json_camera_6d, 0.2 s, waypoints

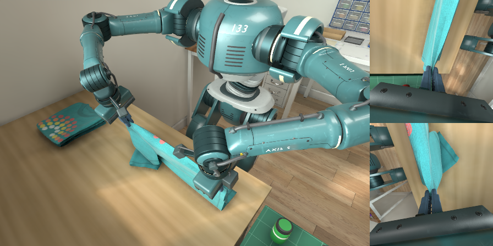R -191 -4 759, 22 55 81, -61 72 -33, 4. L 91 157 568, 22 55 80, 62 -71 33, 5. Base. Camera 1390, 0 -77 -64
{"right": {"position": [-0.191, -0.004, 0.759], "rotation": [0.764, 0.419, -0.490, -0.607, 0.723, -0.329], "gripper": 0.004}, "left": {"position": [0.091, 0.157, 0.568], "rotation": [-0.755, -0.426, 0.498, 0.619, -0.715, 0.327], "gripper": 0.005}, "base": [0.000, 0.000, 0.000]}

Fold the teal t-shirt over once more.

{"right": {"position": [-0.201, 0.016, 0.761], "rotation": [0.765, 0.424, -0.485, -0.595, 0.755, -0.277], "gripper": 0.001}, "left": {"position": [0.082, 0.178, 0.571], "rotation": [-0.755, -0.423, 0.501, 0.603, -0.748, 0.278], "gripper": 0.002}, "base": [0.000, 0.000, 0.000]}
